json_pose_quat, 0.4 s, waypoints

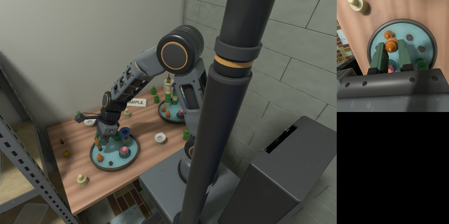R 377 251 118, 7 44 -90, 99 -12 1, 22. Base. Camera -175 357 704, 59 -48 -65, -61 -79 4
{"arm": {"position": [0.377, 0.251, 0.118], "rotation": [0.146, -0.729, -0.646, -0.175], "gripper": 0.022}, "base": [0.000, 0.000, 0.000]}

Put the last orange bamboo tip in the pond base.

{"arm": {"position": [0.324, 0.242, 0.076], "rotation": [0.170, -0.634, -0.739, -0.151], "gripper": 0.012}}
